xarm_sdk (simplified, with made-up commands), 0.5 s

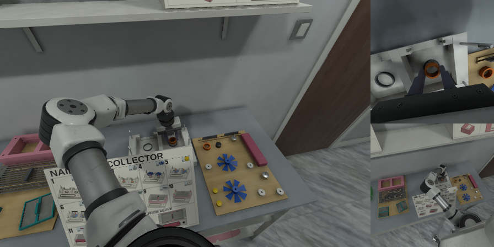R 792 -68 43, 0 -12 -99, 0 -99 12, 37. Base. Camera 250 -17 673, 70 -15 -70, -21 -98 0
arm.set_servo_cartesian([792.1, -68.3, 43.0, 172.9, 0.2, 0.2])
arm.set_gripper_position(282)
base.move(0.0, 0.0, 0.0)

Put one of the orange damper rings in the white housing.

arm.set_servo_cartesian([791.7, -65.9, 36.3, 172.9, 0.0, 0.3])
arm.set_gripper_position(217)
base.move(-0.1, 0.0, 0.0)
